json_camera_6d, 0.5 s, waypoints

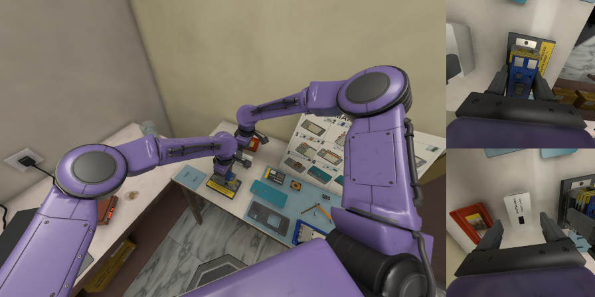R 95 15 715, 0 67 74, -49 65 -58, 78. L 9 123 658, 3 66 75, -50 66 -57, 51. Base. Head -18 48. Camera 628, 0 -67 -74
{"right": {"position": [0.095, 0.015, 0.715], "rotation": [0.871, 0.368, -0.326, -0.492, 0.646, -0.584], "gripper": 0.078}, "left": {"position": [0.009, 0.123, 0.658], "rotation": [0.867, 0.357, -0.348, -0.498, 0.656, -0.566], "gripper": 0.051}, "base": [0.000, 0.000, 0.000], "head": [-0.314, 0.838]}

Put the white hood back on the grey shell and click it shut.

{"right": {"position": [0.095, 0.015, 0.715], "rotation": [0.871, 0.368, -0.326, -0.492, 0.646, -0.584], "gripper": 0.078}, "left": {"position": [0.010, 0.132, 0.670], "rotation": [0.871, 0.356, -0.338, -0.490, 0.656, -0.574], "gripper": 0.042}, "base": [0.000, 0.000, 0.000], "head": [-0.313, 0.838]}
